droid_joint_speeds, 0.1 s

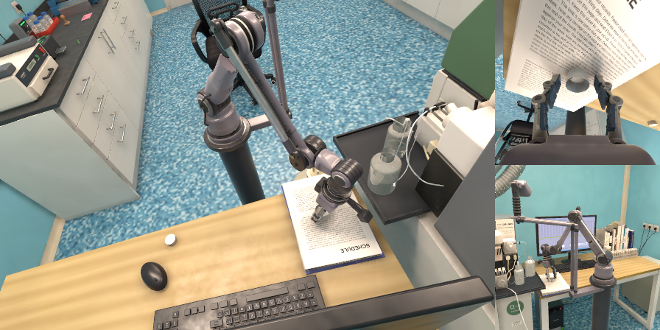R joints -32 42 148 0 105 0, 341 213 798, -22 -14 -97, 53 -85 0, 61. Camera 711 71 1506, -66 -4 -75, 19 96 -22

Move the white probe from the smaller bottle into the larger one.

[0.00, -0.11, -0.10, 0.00, 0.00, 0.00, 0.42]
